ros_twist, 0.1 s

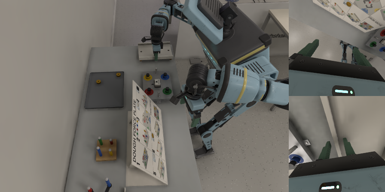R 373 -305 40, 0 0 -100, -19 -98 0, 40. L 435 348 288, 0 0 -100, 0 -100 0, 110. Base. Camera 730 787 1006, -15 -61 -77, -97 25 -1

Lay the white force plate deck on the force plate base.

right_twist: {linear: {x: 0.000, y: -0.001, z: -0.004}, angular: {x: 0.00, y: 0.00, z: 0.00}}
right_gripper: {position: 0.000}
left_twist: {linear: {x: 0.000, y: 0.000, z: 0.000}, angular: {x: 0.00, y: 0.00, z: 0.00}}
left_gripper: {position: 0.110}
cmd_vel: {linear: {x: 0.000, y: 0.000}, angular: {z: 0.00}}
